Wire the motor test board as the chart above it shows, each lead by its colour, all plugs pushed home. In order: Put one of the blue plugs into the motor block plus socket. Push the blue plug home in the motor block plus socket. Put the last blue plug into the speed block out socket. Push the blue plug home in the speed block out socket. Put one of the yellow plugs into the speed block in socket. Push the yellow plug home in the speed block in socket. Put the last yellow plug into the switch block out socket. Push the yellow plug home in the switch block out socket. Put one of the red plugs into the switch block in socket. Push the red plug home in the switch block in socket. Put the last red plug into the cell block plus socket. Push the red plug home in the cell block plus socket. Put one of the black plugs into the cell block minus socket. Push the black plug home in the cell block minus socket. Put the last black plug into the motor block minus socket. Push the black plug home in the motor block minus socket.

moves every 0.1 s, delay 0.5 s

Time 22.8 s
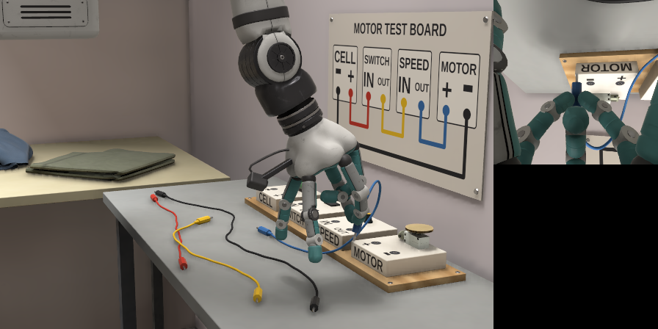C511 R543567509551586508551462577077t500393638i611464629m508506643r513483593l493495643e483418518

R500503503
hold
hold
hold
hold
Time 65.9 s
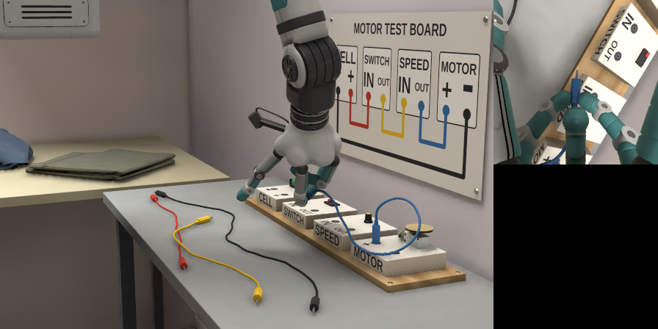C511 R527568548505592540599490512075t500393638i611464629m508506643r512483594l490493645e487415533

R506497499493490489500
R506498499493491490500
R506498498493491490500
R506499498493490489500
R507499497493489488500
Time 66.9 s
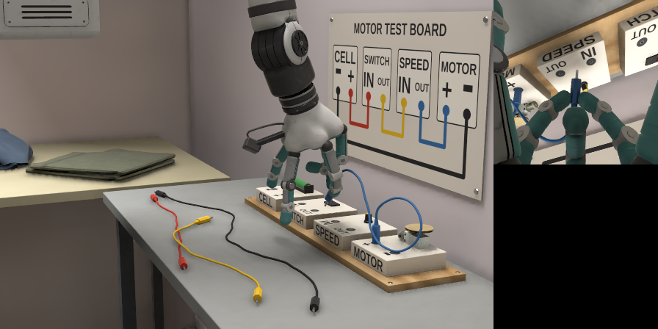C511 R537565546538590519568458560075t500393638i611464629m508506643r512483594l490493645e486411538

R503511498497495494500
R500508499
R499504500
hold
hold
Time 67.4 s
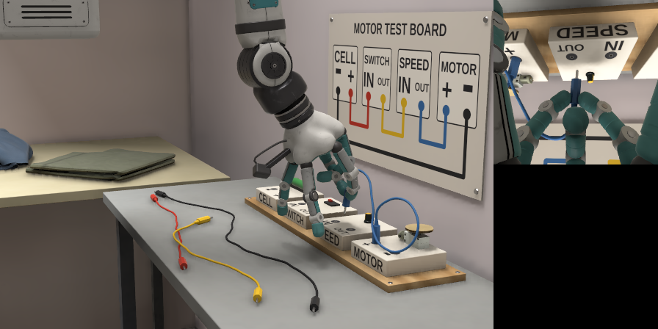C511 R543568544556581516542456579075t500393638i611464629m508506643r512483594l490493645e489418537

R499500501499500499500
R499501501498500498500
R499502501
R499502500
R499503500
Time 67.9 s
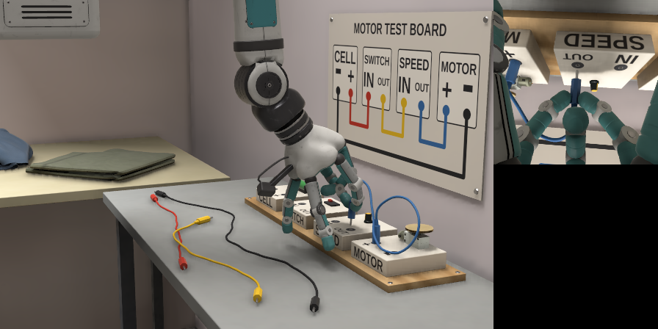C511 R544572543558580516538456581075t500393638i611464629m508506643r512483594l490493645e491421536

R498504500
R499504500
R499503499
hold
R499501500
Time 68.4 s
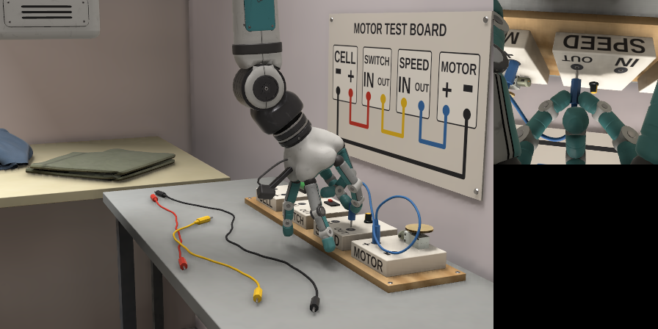C511 R544573544560579515538456582075t500393638i611464629m508506643r512483594l490493645e492423537

hold
hold
R497504499499500502500
R496507499498500504500
R496508499498500504500
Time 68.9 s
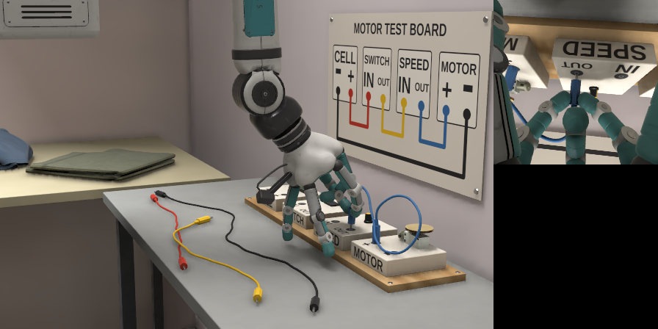C511 R544574544560579515537456582075t500393638i611464629m507507643r512483594l490493645e492424537

R496508499499500503500
R496509500
R496510500
R496510500
R496510500
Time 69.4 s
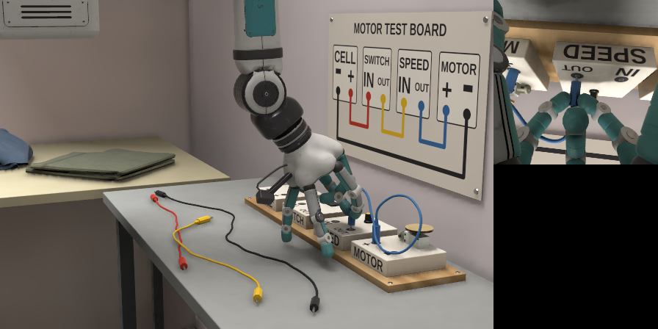C511 R543576543558581513539459583075t500393638i611464629m506507642r512483594l489494645e492425537

hold
hold
R499506501
R499503502
R500501502
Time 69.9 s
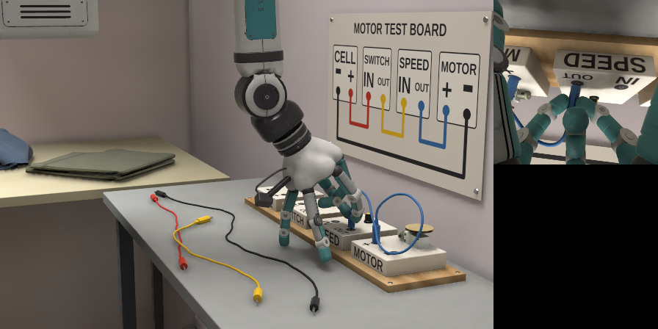C511 R542577543557581513539460583075t500393638i611464629m502509641r512483594l485497645e493426537

R501501502
hold
hold
hold
Rt500495496m504506500l493498500
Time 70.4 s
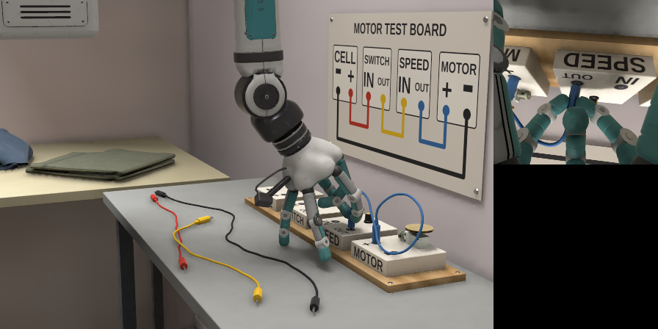C511 R543577543557581513539460583074t500393638i611464629m503508641r512483594l486495645e493425538

Rt500483485
Rt500483485m504506500l493498500
Rm505506500
Rm504505504l500501501
Rm502501504l502502502
Rm499498502l503502501
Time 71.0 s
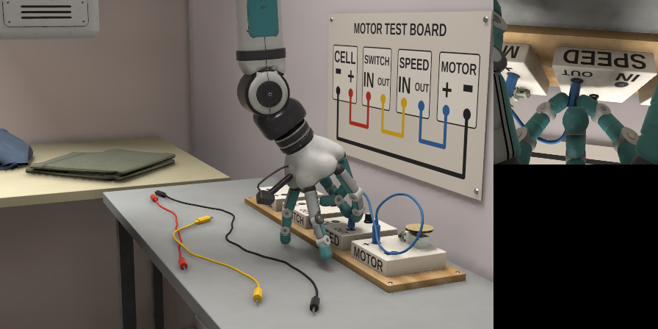C511 R543577543556582513540460583081t500387633i611464629m506510640r512483594l483493645e493425538

Rm500499502
Rm500500502
hold
hold
R501493499505499503500
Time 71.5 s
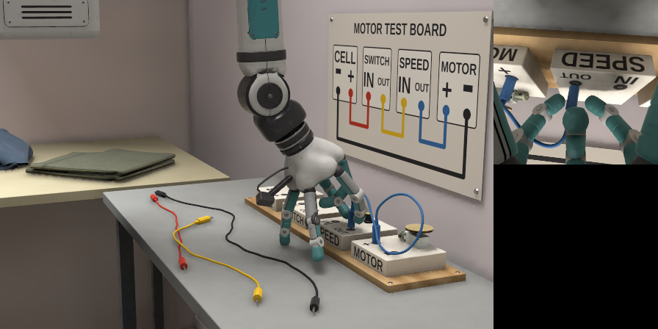C511 R543577544556582513540460583092t500377625i611464629m511515644r512483594l481493647e493425538

R502488497509499506500
R501488495506499504500
R500491497
R500495500
R500497500500500500500
hold
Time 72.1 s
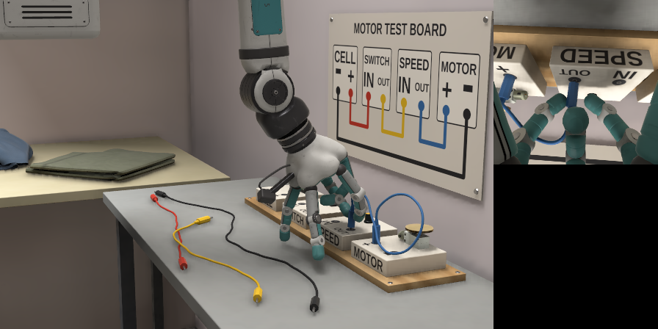C511 R544575543552583519541457580092t500377625i611464629m511515646r512483594l483494646e491423535

hold
Rt500516514m496494500l507503500
hold
Rt500513511m495493499l508503499
Rm494491497l511504496
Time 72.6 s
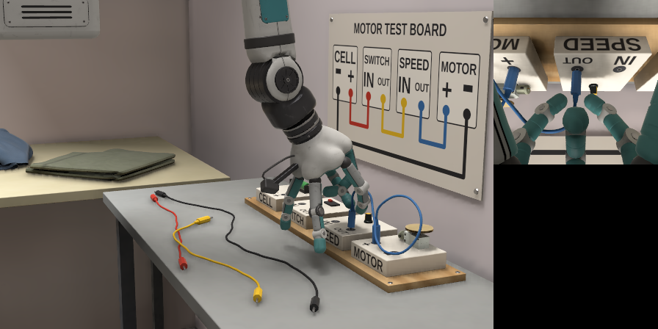C511 R544572543551584520541456580092t500377625i611464629m511515646r512483594l483494646e490421534

Rm494492496
Rt500501500m492490494l510503495
Rm491488491l514505491
R499500500m490488490l514506490
Rm489488490l514507490
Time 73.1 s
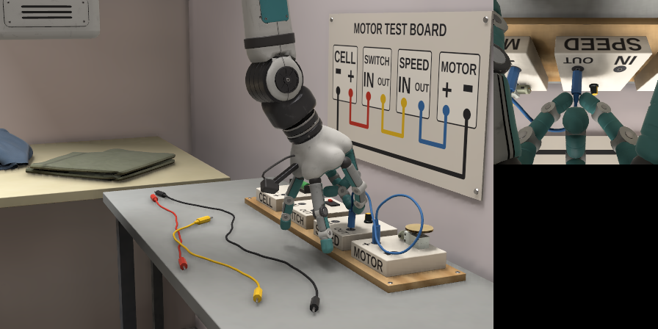C511 R544572543551584520541456580076t500393638i611464629m506508646r512483594l491497646e490421534

Rm488489490l513509490
Rm488490490l513510490
hold
R498501500
R497504500
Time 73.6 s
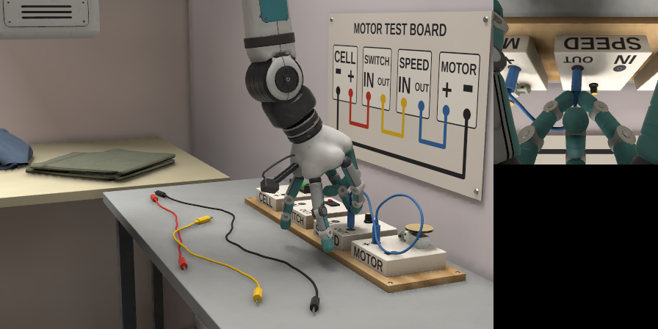C511 R544572543551584520541456580074t500394638i611464629m505506646r512483594l493497645e490421534

R495508500
R495510500
R495512500m497488494l510499495
R496513500m499484493l516496492
R496513500m501482492l518494490
R495511500m500481491
R495510500m500481490l518494490
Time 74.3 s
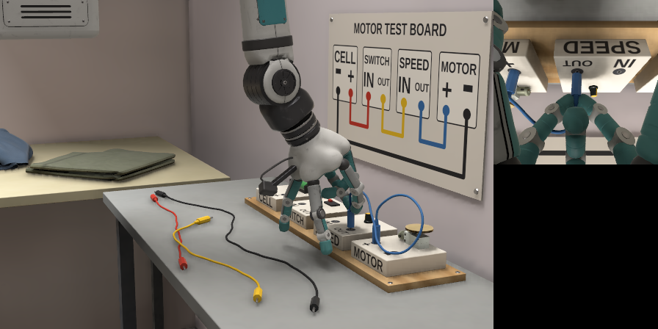C511 R543573543552583520541455580075t500394638i611464629m502510646r512483594l491502645e491422534

R496507500m500481490
R496504501
R497501501
R497499501
R496499500m491494496l506506497
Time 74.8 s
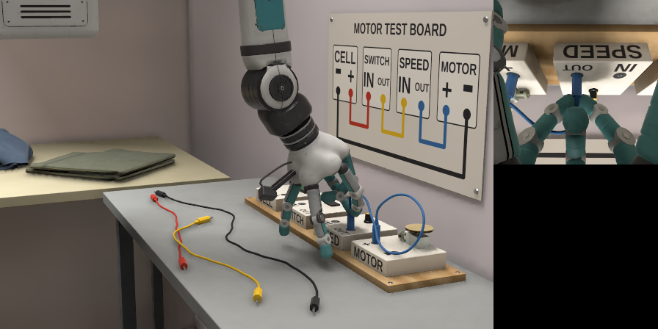C511 R543574543553582521540455580075t500394638i611464629m504509646r512483594l492500645e491423534

Rm488496496l507511496
Rm485497495l507514495
Rm485493492l510513492
Rm487490490l513511490
Rm490488490l514507490
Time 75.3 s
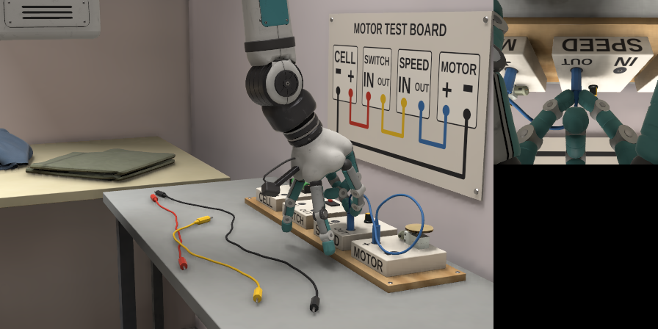C511 R544573543551583520541455580074t500394638i611464629m507505645r512483594l495495644e491422535

R500499501
R501499501
hold
hold
hold
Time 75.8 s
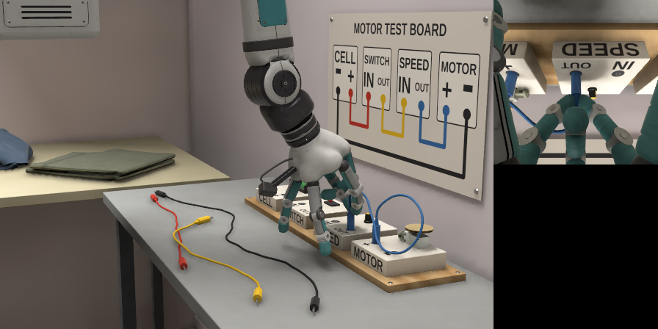C511 R543574543551584520541456580075t500394638i611464629m502510647r512483594l491501646e491422534

Rt500497498m504506501l493498501
Rt500483486
Rt500483486m504506501l493498501
Rt500487489m505506501l493497501
Rt500496496m504503500l494497500
Rm503501500l497497500
Rm502499499
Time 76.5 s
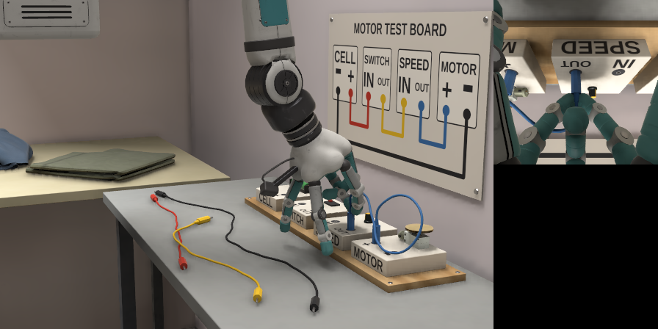C511 R544574543551584520541456580077t500392637i611464629m504510646r512483594l491500646e491422535

hold
hold
Rl500499500
hold
R498499499
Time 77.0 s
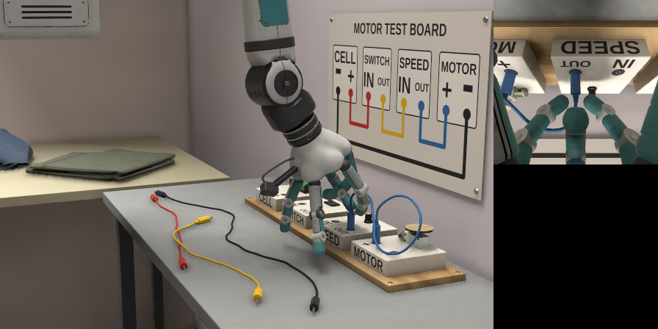C511 R544574543551584520541456580092t500376624i611464629m510515647r512483594l483495646e491422535

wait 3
R497495499
R494489498500501500500
R489479495500502500500
R483473490499502501500
R475475480496499504500
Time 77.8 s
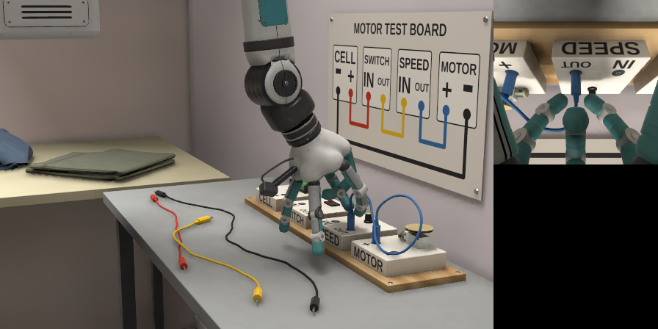C511 R543574543551584520541456580092t500376624i611464629m511515646r512483594l483494646e491422535

R469482472493496508500
R471491471488491512500
R478498475485488514500
R488500485488491511500
R495500493492496507500
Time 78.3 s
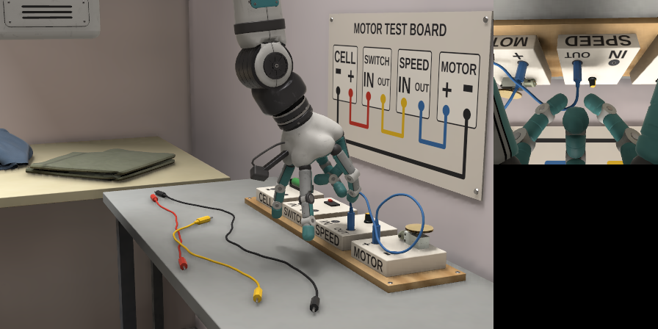C511 R538564539550585518543458580092t500376624i611464629m511515646r512483594l483494646e484410532

R498500498494497505500
R498500499495497504500
R497500498496498504500
R497500498496498504500
R499499497495497503500
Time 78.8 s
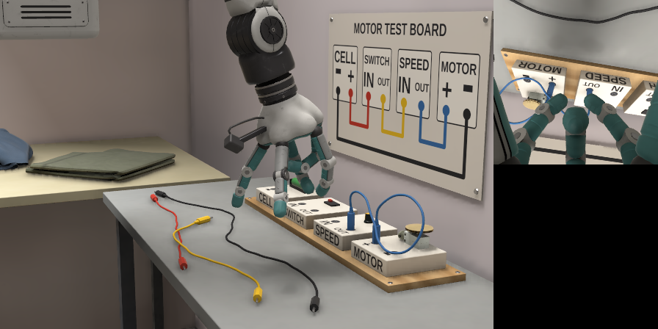C511 R526561527531595505536483592092t500376624i611464629m511515646r512483594l483494646e479404532

R499499498495497504500
R496500497491496508500
R494501495486493514500
R492503492482490517500
R488505487481488517500
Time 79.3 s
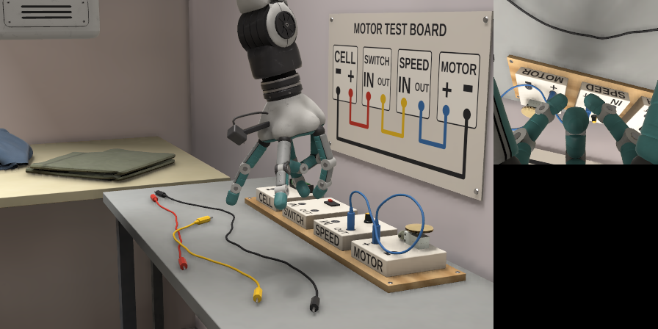C511 R525562525523597498532494594092t500376624i611464629m511515646r512483594l483494646e480404534

R486507484481487516500
R485508483481485516500
R485509483481485516500
R485511484481485515500
R486512485481484514500
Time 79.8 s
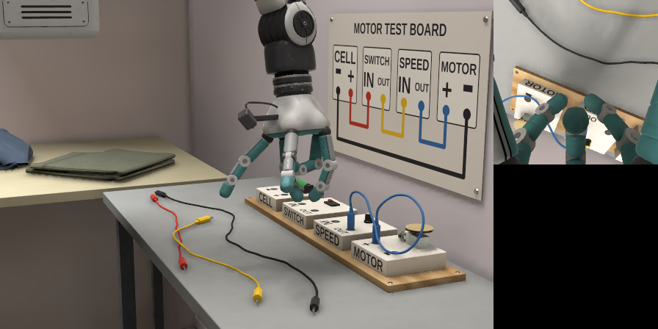C511 R521563521504597475517524596092t500376624i611464629m511515646r512483594l483494646e484408542

R486513485481484514500
R486515486482485514500
R487517487483485513500
R488517489486488510500
R490518492491493506500
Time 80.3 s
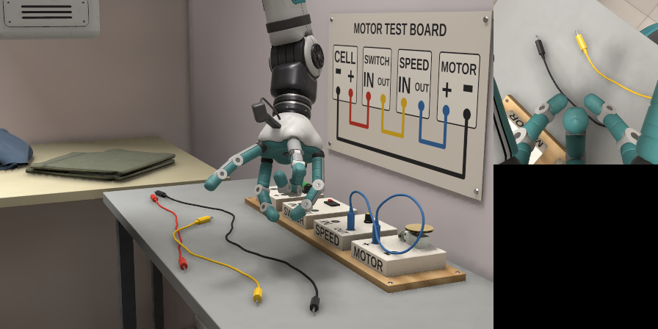C511 R513568511489580441479556580092t500376624i611464629m511515646r512483594l483494646e492422549

R493515494496497503500
R497511496
R499506498499500500500
R499502500
hold
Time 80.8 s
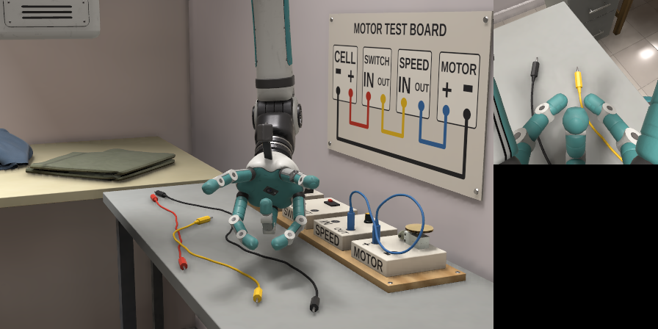C511 R507576504491556418447567552092t500376624i611464629m511515646r512483594l483494646e499442554

R499499500501500500500
hold
hold
R498500496
R498502490
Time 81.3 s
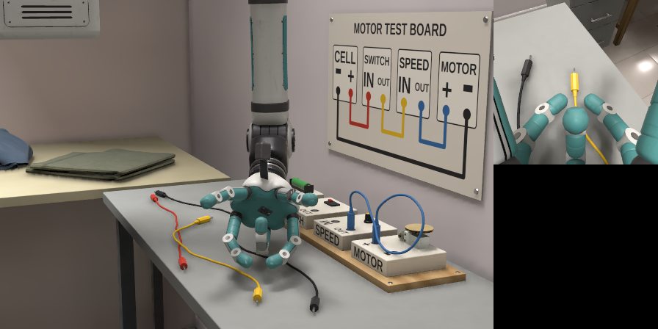C511 R506581502491553416445568549092t500376624i611464629m511515646r512483594l483494646e499446554

R498506484500499499500
R497511481501497499500
R497514485
R498515492
R499513498
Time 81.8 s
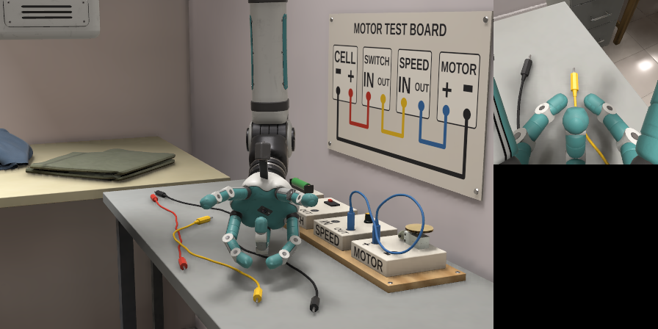C511 R506581501491554416445567549092t500376624i611464629m511515646r512483594l483494646e499446552

R499508499
R499504500
Rm498503502l497502502
Rm497505502l495505502
Rm496508503l493507503
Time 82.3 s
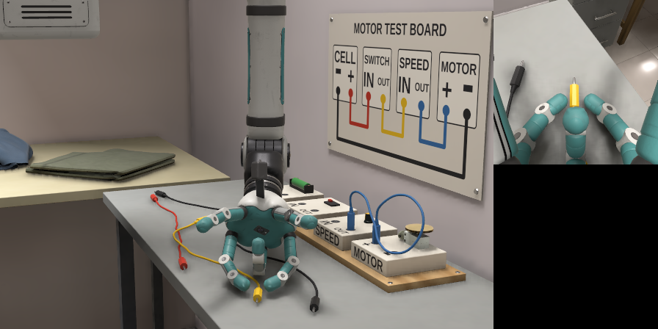C511 R505588494494555416444567548092t500376624i611464629m511515646r512483594l483494646e500453547

Rt500503503m494508502l494509502
Rt500518515m488491493l512509493
Rm488489491l514508491
Rt500512509m491491493l511506493
R499501499m492495495l506506495
Rm492496495l506507495
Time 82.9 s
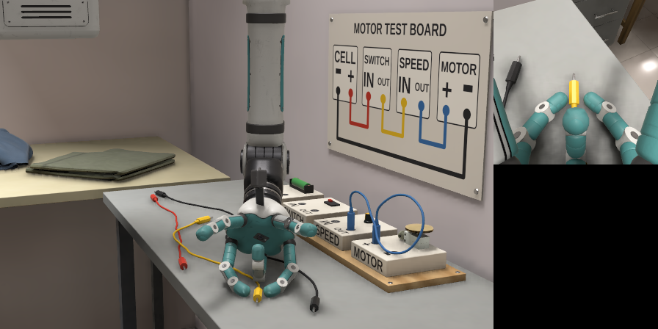C511 R505589494494554416444568548092t500376624i611464629m511513647r513483592l485493647e500454547

hold
hold
hold
hold
R500495500
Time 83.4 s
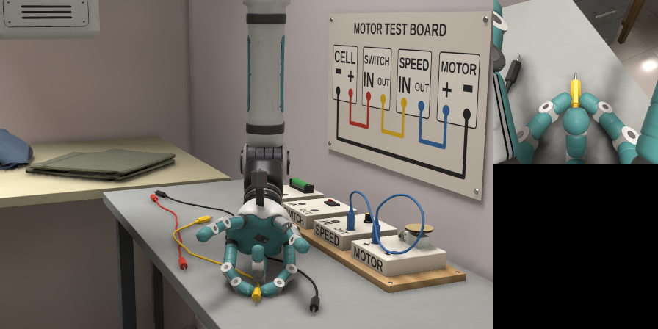C511 R505589494494555417444567548077t500393638i611464629m508509644r513483591l489495644e500454547

R500488501
R503479505501500498500
R506471511503501497500
R510469518509507493500
R513472522515514490500
R514477523518517488500
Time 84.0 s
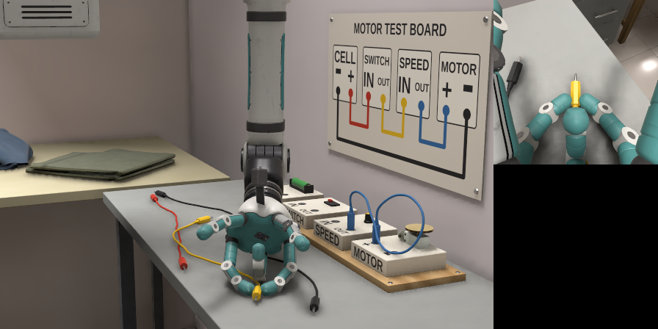C511 R505587494494555417444567548077t500393638i611464629m507510644r512483593l488497644e500451547

R514482523519517487500
R514485524519517487500
R515486525520517487500
R514488526520517486500
R514490526520516485500
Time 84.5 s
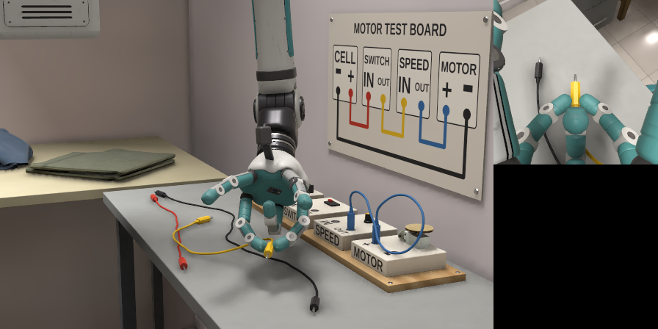C511 R511573505491572431464562569077t500393638i611464629m507510644r512483593l488497644e495429549

R514492526520515484500
R513493525520514484500
R510495519519511485500
R507498514518509485500
R504499508514507487500
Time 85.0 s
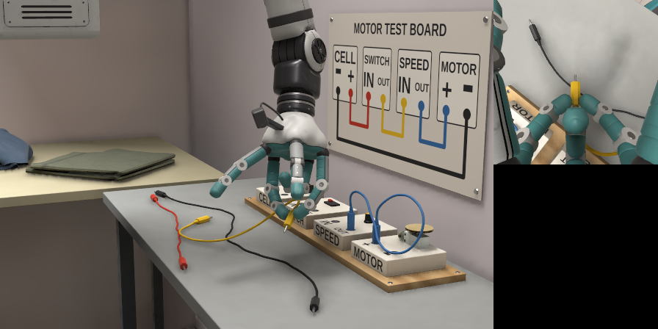C511 R520567522498595468507532594077t500393638i611464629m507510644r512483593l488497644e487413545

R502499505509504491500
R500500505506503495500
R499500505506503496500
R500500504506502496500
R500500503506502496500
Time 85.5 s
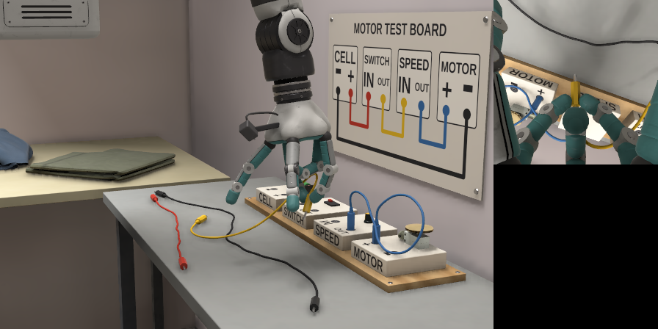C511 R526565531518598495528500596077t500393638i611464629m507510644r512483593l488497644e483407539

R500500503506503496500
R501499505506504495500
R508499517509507492500
R515499530513510488500
R518502538513511487500
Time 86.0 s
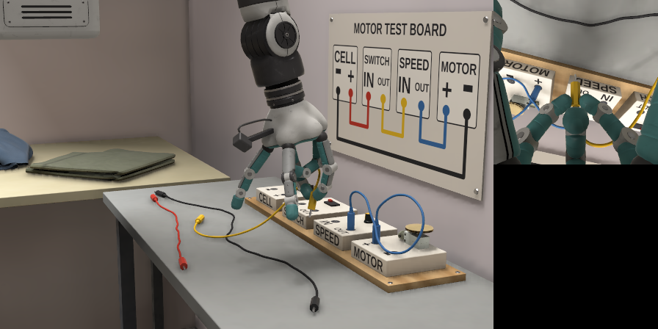C511 R527565533527596504532487594077t500393638i611464629m507510644r512483593l488497644e482407536

R519506539510509488500
R515510530506505492500
R508513518
R503511508501500499500
R500508502
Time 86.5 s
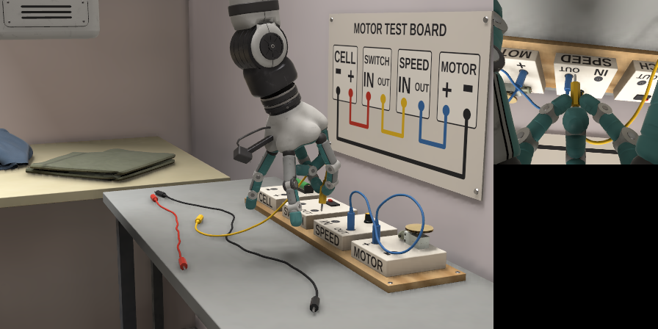C511 R534566548546587517542461582077t500393638i611464629m507510644r512483593l488497644e485410539

R500504500
hold
hold
hold
R498500500
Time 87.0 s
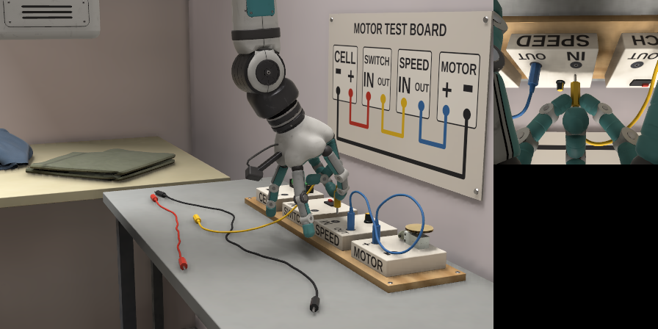C511 R538571555551584519542456579077t500393638i611464629m507510644r512483593l488497644e490418544

R497502500
R497503500
R498502499
R499503499
R499504500
R499504500
R499503500
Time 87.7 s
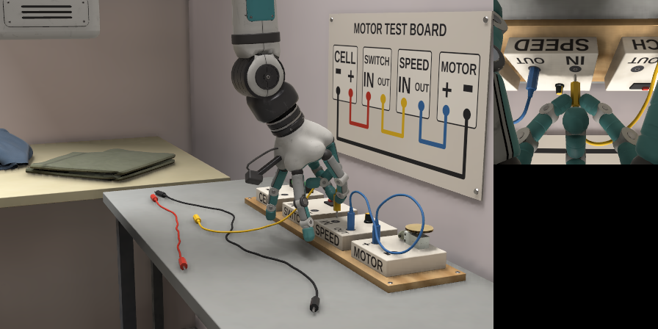C511 R538572555551584519542456580077t500393638i611464629m507510644r512483593l488497644e491419544

R499502499
hold
hold
R499501500
hold
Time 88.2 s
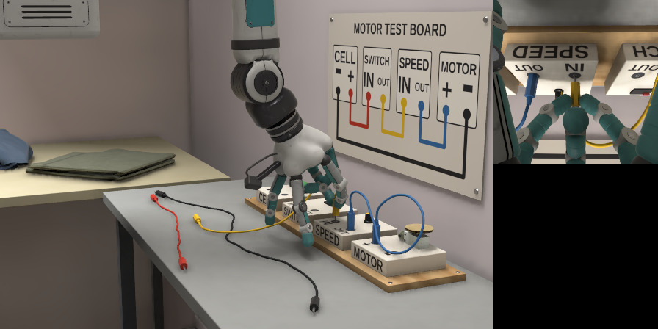C511 R538574555551584519542456580077t500393638i611464629m506510644r512483593l488498644e492421544

R499503499
R498505499
R498506499
R498506499
R499504499
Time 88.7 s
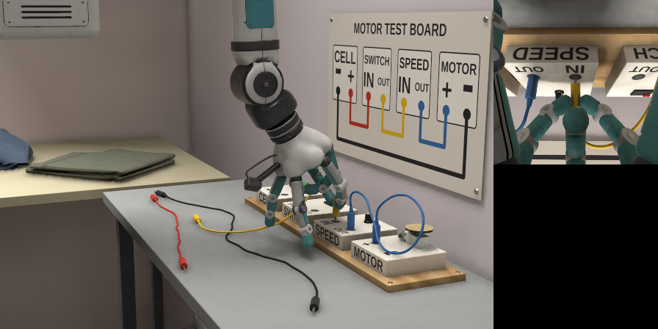C511 R537575555551584519542456580077t500393638i611464629m506511644r512483593l487498644e492421544

hold
R499501500
R500498501
hold
hold
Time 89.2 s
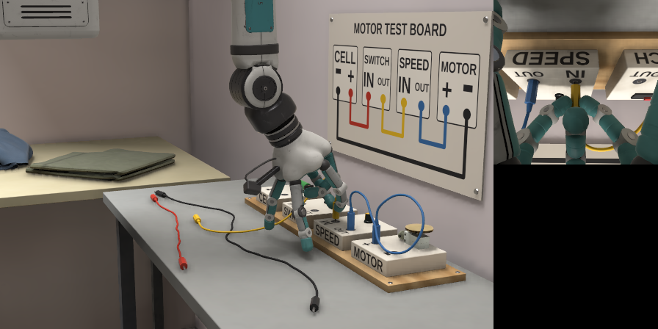C511 R537576555551584519542456579077t500393638i611464629m505512644r512483593l487499644e493423544

hold
Rt500505504m504506500l493498500
Rt500490493
Rt500481484m504506500l493498500
Rm505505500l494497500
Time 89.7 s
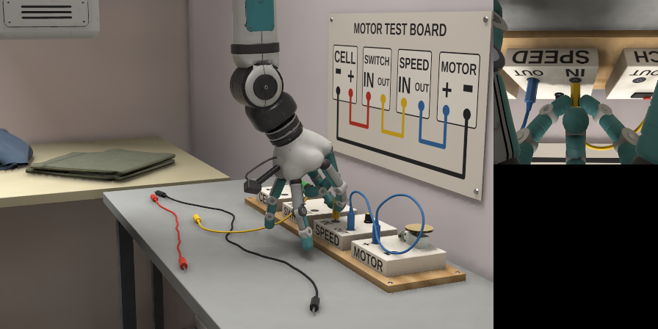C511 R537576555551584519542456580077t500393638i611464629m506511644r512483593l487498644e492422544

Rt500491491m502501502l499498502
Rm501499502l502499502
Rm499497502l504500502
Rt500499499l503500501
Rm499498501
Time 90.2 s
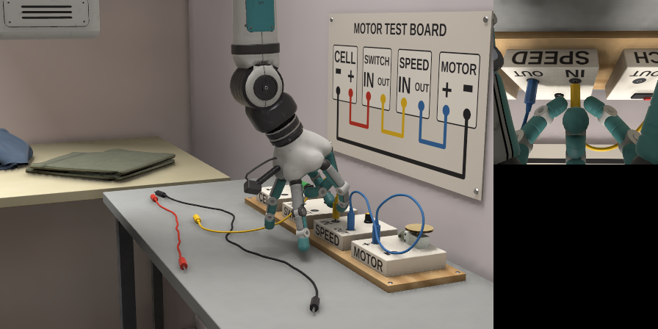C511 R537576555551584519542456580092t500378626i611464629m510517643r512483593l480496644e492422544

hold
hold
R501494500
R502490500500499500500
R501490500
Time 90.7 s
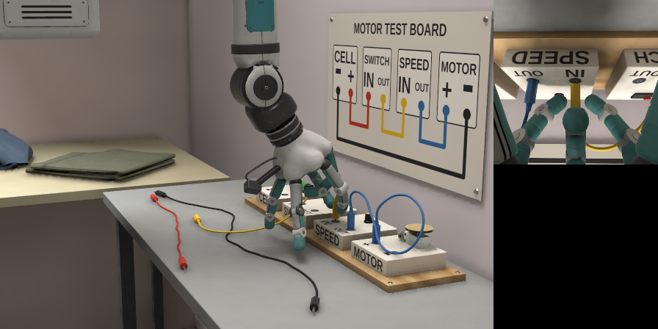C511 R537576555551584519542456580093t500375623i611464629m511515646r512483593l482494646e492422544

R501493500
R500496501
hold
hold
hold
Rt500518516m496493500l507502500
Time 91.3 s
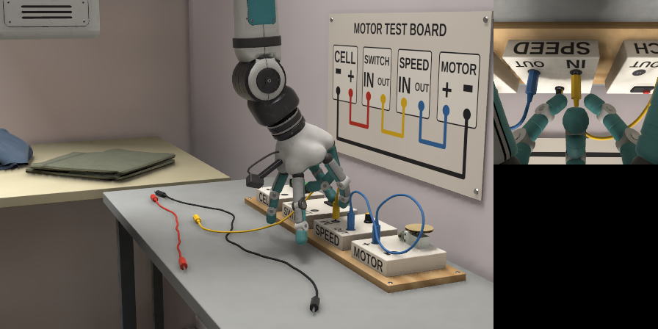C511 R538573555551584520541456580093t500375623i611464629m510515647r512483593l482494646e491419544

hold
Rm495492498l508503499
Rm493491495l510503496
Rl509503496
Rm492491494l511504495
Rm491490493l511505494
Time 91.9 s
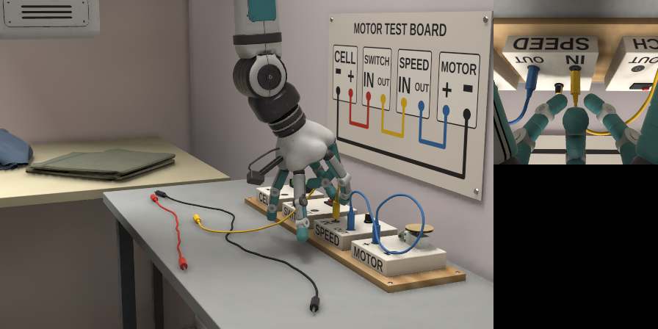C511 R538572556551584520541456580085t500384632i611464629m509512647r512483593l485495647e491419544

Rm489490491l512506493
Rm488490490l514507490
Rm487490490
Rm486491490l514508490
hold
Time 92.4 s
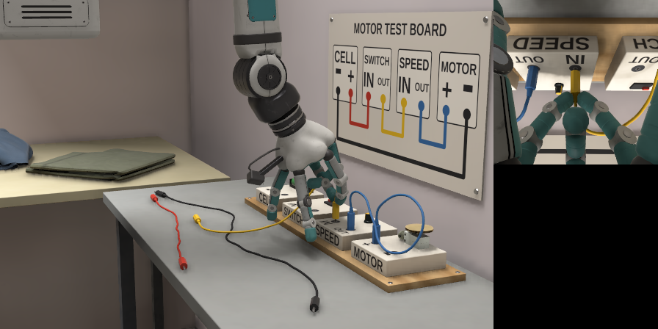C511 R539572556551584520541456580075t500393639i611464629m506506646r512483593l492497646e491419544

R499500499
R498504499
R497508498
R496510498
R495512499m497489494l513500493
R495513499m498482490l518497490
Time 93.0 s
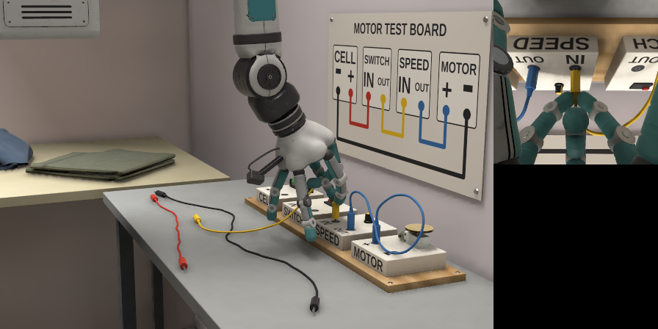C511 R538572556551584520541456580074t500393639i611464629m505506646r512483593l492497646e491419544

R496513500m500481490l519495490
R497510500m500481490
Rm500481490
R497507500m501482491
R498503500
